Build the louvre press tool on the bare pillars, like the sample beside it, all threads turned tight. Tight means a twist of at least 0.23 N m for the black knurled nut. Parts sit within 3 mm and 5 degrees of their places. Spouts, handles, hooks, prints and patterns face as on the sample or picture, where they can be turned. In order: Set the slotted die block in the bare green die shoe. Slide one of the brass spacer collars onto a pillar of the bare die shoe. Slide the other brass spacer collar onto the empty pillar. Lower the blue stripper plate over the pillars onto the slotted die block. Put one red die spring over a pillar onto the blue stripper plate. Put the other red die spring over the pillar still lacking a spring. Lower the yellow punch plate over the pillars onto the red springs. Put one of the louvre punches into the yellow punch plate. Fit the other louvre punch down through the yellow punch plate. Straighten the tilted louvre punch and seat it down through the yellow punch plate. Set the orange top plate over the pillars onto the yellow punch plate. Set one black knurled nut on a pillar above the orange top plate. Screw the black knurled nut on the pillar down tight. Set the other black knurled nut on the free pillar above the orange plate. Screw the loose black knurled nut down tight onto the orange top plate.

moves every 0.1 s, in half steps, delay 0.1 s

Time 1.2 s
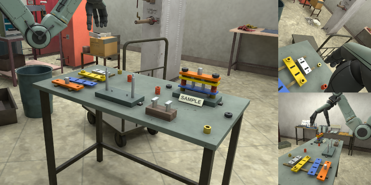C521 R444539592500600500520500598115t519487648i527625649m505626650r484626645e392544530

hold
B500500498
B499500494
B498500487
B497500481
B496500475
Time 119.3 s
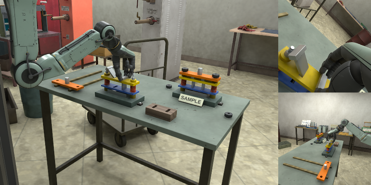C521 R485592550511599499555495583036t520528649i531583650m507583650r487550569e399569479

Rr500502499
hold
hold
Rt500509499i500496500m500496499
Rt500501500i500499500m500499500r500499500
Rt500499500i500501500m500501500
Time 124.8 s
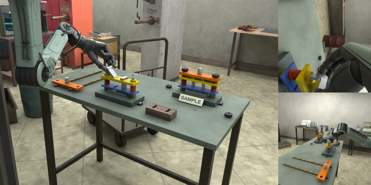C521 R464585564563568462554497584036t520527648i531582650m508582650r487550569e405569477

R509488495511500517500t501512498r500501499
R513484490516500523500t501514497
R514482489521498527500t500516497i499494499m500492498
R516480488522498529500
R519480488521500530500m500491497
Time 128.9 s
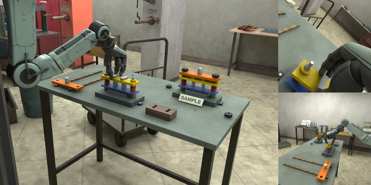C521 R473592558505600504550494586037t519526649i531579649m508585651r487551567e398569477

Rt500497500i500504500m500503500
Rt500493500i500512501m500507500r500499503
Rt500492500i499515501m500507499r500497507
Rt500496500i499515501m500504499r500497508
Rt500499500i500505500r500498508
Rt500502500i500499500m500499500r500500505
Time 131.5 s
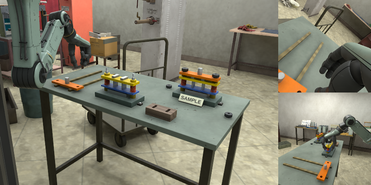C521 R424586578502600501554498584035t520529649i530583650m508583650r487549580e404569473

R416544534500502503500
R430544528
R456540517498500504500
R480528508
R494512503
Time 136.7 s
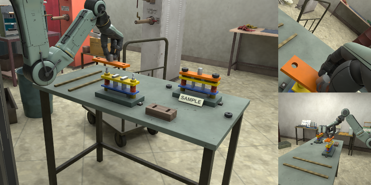C521 R469571559499600500555500583013t520541647i530573649m507573649r487552567e409569486

R537502481
R521500488
R509496495
hold
hold
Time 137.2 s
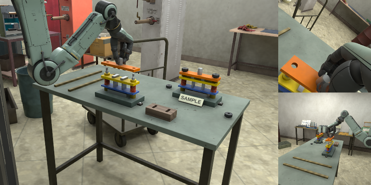C521 R479573554500600500555500583013t520541647i530573649m507573649r487552567e412569487

hold
hold
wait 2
Rt502533486
hold
hold
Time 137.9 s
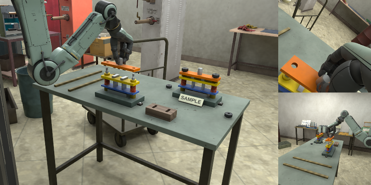C521 R479573554500600500556500583013t520541647i530573649m507573649r487552567e412569487

R496498496503498497500
R494506494506498494500
R494510494506498494500t501532486i498483493
R497508494504498496500
R499510496
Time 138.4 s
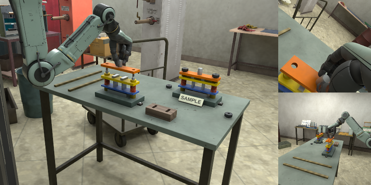C521 R479576553503600503554496584013t520541648i531573649m507572649r487552567e407569484

R499510499
R497510500i496486495
R497510500
R499512499
R500510500
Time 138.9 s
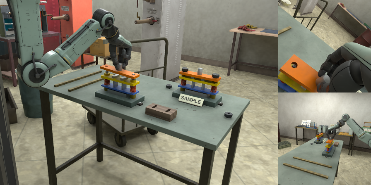C521 R478580553503600504554495584012t519541648i530572649m507573650r487552567e404569482

R500508500t502531487i498484494
R499506499
R499500499t502530487
Ri497485494m500483491
hold
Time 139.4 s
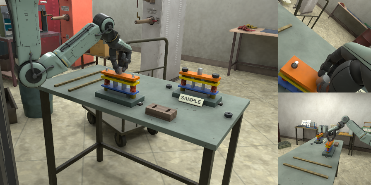C521 R479584553503600504554495584012t519541648i531572649m507572649r487552567e402569480

hold
R499502499t500515495i498493497m501491496
Rt501500500i501500500m500500501
Rt500499500i500501500m500501500
hold
Rt499500500i499500500m500501499
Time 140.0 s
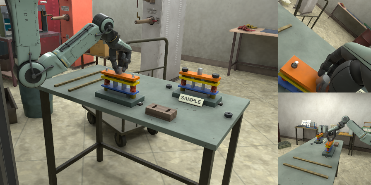C521 R479584553504600504554495584015t520539648i532573649m507574650r487552567e402569480

Rt500499500i500501500
Rt500495500i500505500m500505500r500500501
Rt500489500i500510500m501509500r500498505
Rt500488500i499514500m501514500r500496508
Rt500490500m501510500r500497508
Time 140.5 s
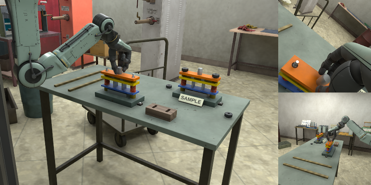C521 R478584553503600504554495584035t519530648i531583649m507584649r487550571e402569480

Ri499504500m501504500r500499507
Rt500498501i500500501r500500505
R500492500
R500480500
R507466502r500500501
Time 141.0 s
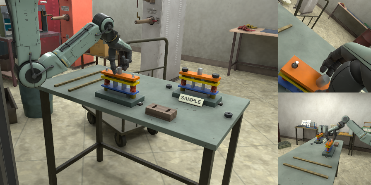C521 R478583553503600504554495584044t519524649i531588650m508588649r487549579e402569480

R518452507
R542460518
R571486531499500501500
R588510540
R592522542499502501500
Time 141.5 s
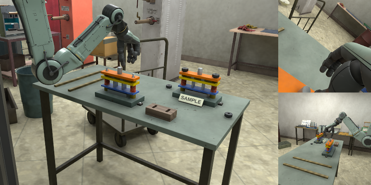C521 R490576558503600503554496584044t519525649i531588650m508588649r487549580e415569489

R590528541
R587532544500500500500
R584536547500500500500
R582538548
R581540550499502499500
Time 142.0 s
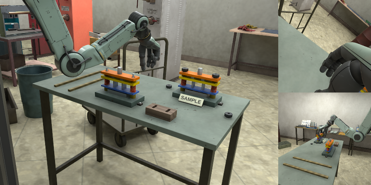C521 R515584571500600502554498584044t519525649i531588650m508588649r487549580e434564500

R578542553
R574544554
R568544554
R561544552501502499500
R553542552
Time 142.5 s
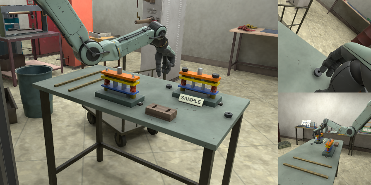C521 R535596585500600501555500584044t519525649i531588650m508588649r487549580e450555511

R546540550500500497500
R534532542500500497500
R522524529
R510514516
hold
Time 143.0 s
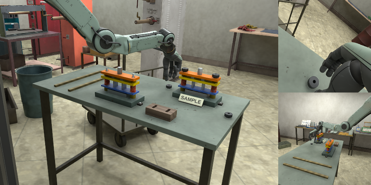C521 R545605596499600500555500583044t519525649i531588650m508588649r487549580e461544520

hold
hold
hold
hold
R503500500
R503502500
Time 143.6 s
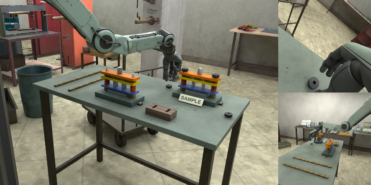C521 R545605596500600500555499583044t519525649i531588650m508588649r487549580e461544520

hold
R500500500
hold
hold
R500514508
R501530516
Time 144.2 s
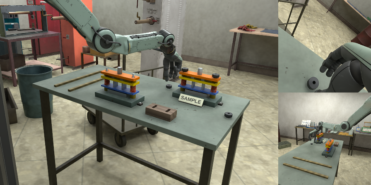C521 R546605597500600501555499583044t519525649i531588650m508588649r487549580e462544520

R503544514
R503550509
R500542503
R500528500
R500512500
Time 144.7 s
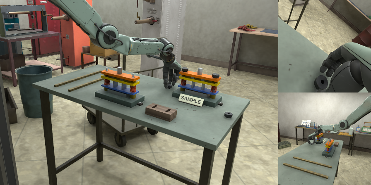C521 R546617599500600500555500583044t519525649i531588650m508588649r487549580e464540523

hold
hold
Rt500503500i500497500m500499501
Rt500506500i500494500m500496501
Ri500494500
Rt500506500i500494500m500494500
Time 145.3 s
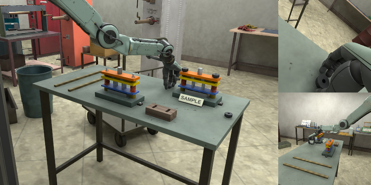C521 R546618599500600500555499583037t520528649i531584650m508586650r487549580e465540524

Rt500505500i500494500m500494500
Rt500505500i500494500m500494500
Rt500505500i500493500m500494500
Rt500504499i500497499m500498499
Rt501511497i499495498m500495498r500500498
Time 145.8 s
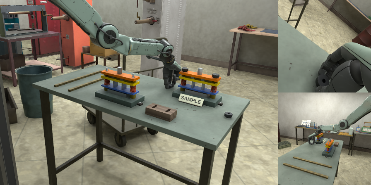C521 R546618599500600501555499583026t519532650i531577651m508579651r487549580e465540524

Rt502519494i498492497m499493496r500500496
R500498500t502521494i498491497m499491496
R500486500i498489497m499490496r500500496
R499470499i499489497r500500497
R490448496499496501500r500500497
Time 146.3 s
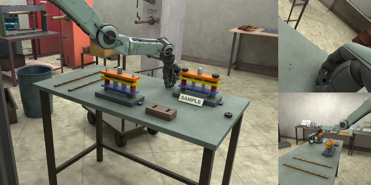C521 R546616599500600501555499583024t520535649i530577650m508578650r487549575e464541523

R480430491499490501500r500501497
R466432485500488500500
R454442481500488500500r500501497
R441448476499488501500
R431450472499486501500r500501497
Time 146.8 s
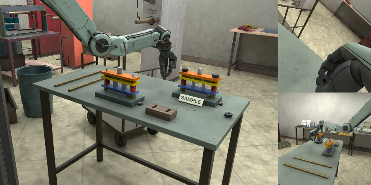C521 R537599596501600500548499588024t519535649i531576650m508578650r487550571e457548518

R423456469499486501500
R414460466500486503500
R410464464500484503500r500501499
R410468464500484503500
R407472464499484501500
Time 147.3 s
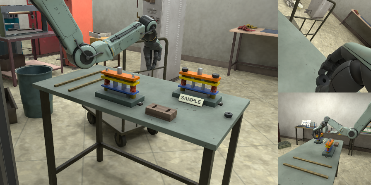C521 R515588586501600501536499593024t519535649i531576650m508578650r487551568e443558510

R407476464499484501500
R407478464500484503500
R406480463498484504500
R405482461497484503500
R406484463499484501500
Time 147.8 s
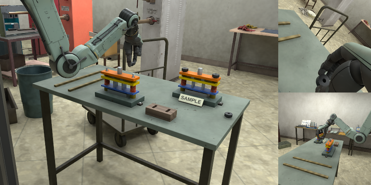C521 R489581576501600501522499598024t519535649i531576650m508578650r487552568e429565500

R407488464500484503500
R410492464500486503500
R421496467499486501500
R441500476499490501500
R464504485498494504500
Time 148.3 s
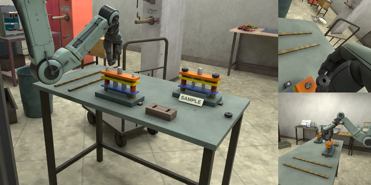C521 R466578566502600501509499600024t519535649i531576650m508578650r487552568e414569490

hold
R497500500
hold
hold
hold
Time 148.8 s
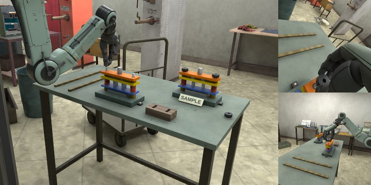C521 R462579565500600500507500600024t519535649i531576650m508578650r487552568e411569488

R500508497
R500516497
R499516499
R499512499500504500500
R500508500500514500500
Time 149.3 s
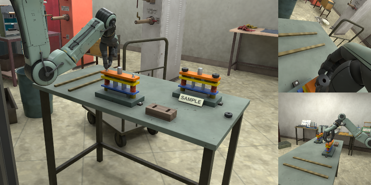C521 R462582565500600500507500600024t519535649i531576650m508578650r487552568e410569486

R500506500500526500500
R500506500500534500500
R500506500500536500500
R499506501500536500500
R499504501501536499500
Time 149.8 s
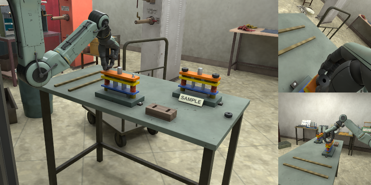C521 R462584565499600500535500594024t520534649i531576650m508578650r487552568e405569482

R500500500501532499500
R500500500500526500500
R500500500499516499500
hold
hold
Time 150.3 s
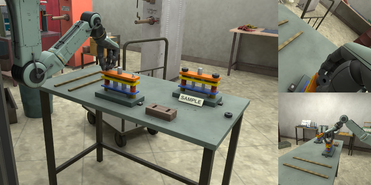C521 R462584565500600500556500583023t519534649i531576650m508578650r487552568e402569479

Rt502515496i498492498m500493498
Rt500505499i499497499m500498499
Rt500499500i500501500m500501500
hold
Rt500499500i500501500m500501500
Ri500501500
Rt500497500i500503500m500503500
Rt500494500i500508500m500506500r500499503
Rt500491500i500510500m500508500r500497507
Rt500494500i500507500r500497508
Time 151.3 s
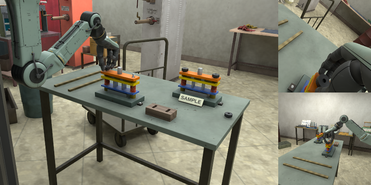C521 R462584565500600500556500583036t519528649i531583650m508584650r487551569e402569479

Rm500502500r500498508
Rt501500500
R501500501r500500503
R507502510i499500500r500500502
R509504521
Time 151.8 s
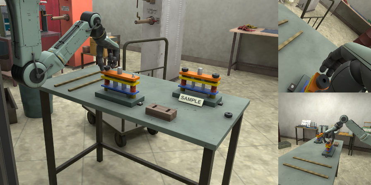C521 R462584565500600500556500583044t519524649i531588650m508588650r487548578e402569479

R496502542
R488500556
R517500556t500506499
R553500538t499507499
R564500494t497507499
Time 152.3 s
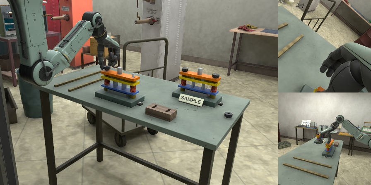C521 R463585576500600500556500583048t522520649i530588650m508588650r487548580e408569486

R551500452
R506500434t494499500
R460500441t497496500
R437500483t499494501
R437502527t503494501
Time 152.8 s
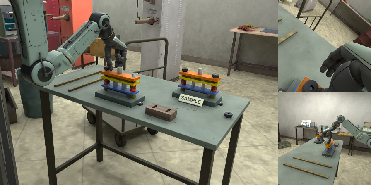C521 R469585567500600501556500583038t515530648i530588650m508588650r487548580e406569483

R473502559t507498501
R517502567t507503500
R553500538t503506500
R567500494t499507499
R543498453t496504499
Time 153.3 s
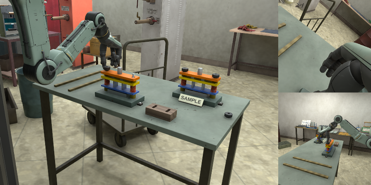C521 R466585578500600500556500583046t524522649i530588650m508587650r487548580e410569489

R507500429t494499500
R464502448t496493501
R440502480t499491502
R455500499t503492501
R482500504t507497501
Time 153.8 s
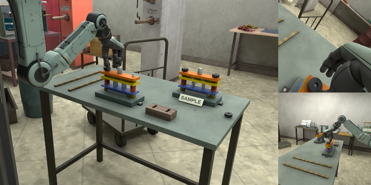C521 R466585567500600500556499583044t513524648i530588650m508587650r487548580e404569482

Rt505500500
Rt505502500
R498500504t503503500
R487500529t503504500
R483500555t502505500
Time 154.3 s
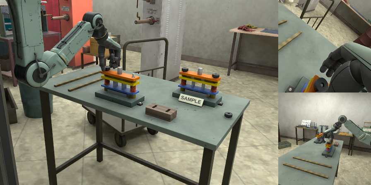C521 R464585567500600500556500583048t520520649i530588650m508587650r487548580e404569481

R516500557t501506499
R553500538t499507499
R561500491t498502500
R548500452t497500500
R504500435t496496501
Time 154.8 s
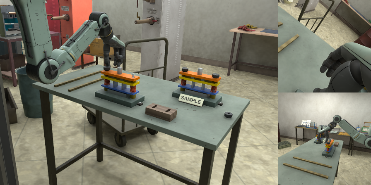C521 R470585577500600500556500583040t523529648i530588650m508587650r487548580e411569490

R462500443t496494501
R437502480t499492501
R434502524t503493500
R471502556t506498500
R514502567t505502500
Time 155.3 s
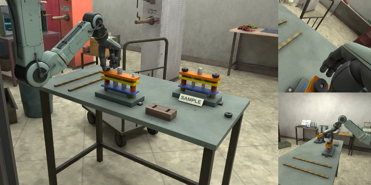C521 R461585570500600500556499583050t517519649i530588650m508587650r487548580e406569483

R550500538t502505500
R565498496t500507499
R543498456t496505499
R507500432t494500500
R482502435t494494501
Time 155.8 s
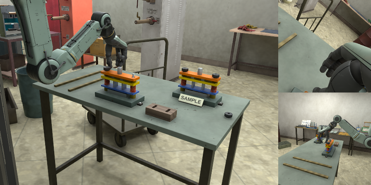C521 R472585572500600501556500583036t522533647i530588650m508587650r487548580e409569486

R467504448t498490502
R458502479t499492501
R456500503t501497501
R472504508t502500500
R491504503
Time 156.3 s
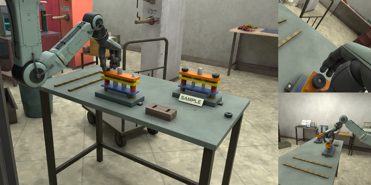C521 R464585565500600500556499583045t517523649i530588650m508587650r487548580e402569479

hold
hold
hold
R505498509
R507496519
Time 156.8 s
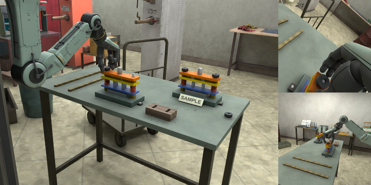C521 R463586565500600500556500583044t519524649i530588650m508587650r487548580e402569478

R497496531
R486498541
R498500547t501505500
R519500546
R538500528t500507499
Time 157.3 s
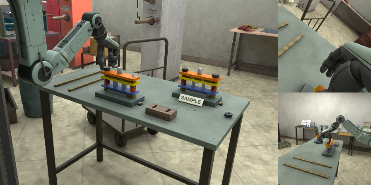C521 R462585575500600500556500583048t521521649i530588650m508587650r487548580e406569484

R542500509t499506499
R506500506t497504499
R462500506t496501500
R448498483t498498500
R460500452
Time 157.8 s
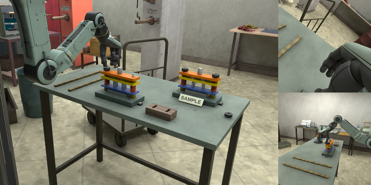C521 R462585578500600500556500583041t519528648i530588650m508587650r487548580e409569488

R494500436t500497501
R524500438
R523504464t501499500
R507504490
R500504500
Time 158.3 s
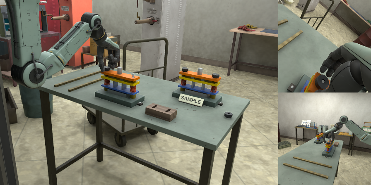C521 R463585565500600501556499583044t519525649i530588650m508587650r487548580e402569478

hold
R499500499
hold
R500500500
hold
